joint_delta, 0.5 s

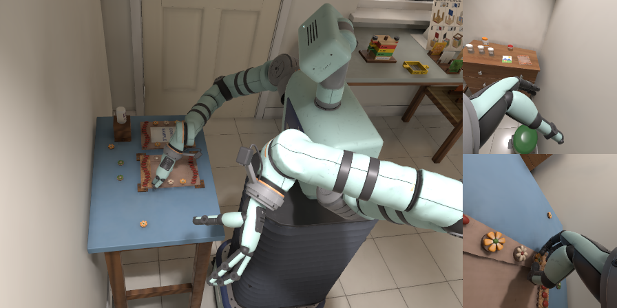R joints 37 45 -48 111 49 -63 14, 481 -123 9, 30 -17 -94, 49 87 0, 9, tips 15 23 90, 15 54 91, 6 37 57. L joints 40 139 -8 127 -116 88 -40, 425 412 478, 83 -2 -55, 16 -95 28, 81, tips 13 10 103, 18 -89 104, 3 -89 105. Torso joints 215. Base. Camera 512 722 1023, -22 -67 -71, -98 17 13

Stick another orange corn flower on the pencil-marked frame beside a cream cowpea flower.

R498498499496495505498504t500497500i500503499m500500500 L499500500500500500500500
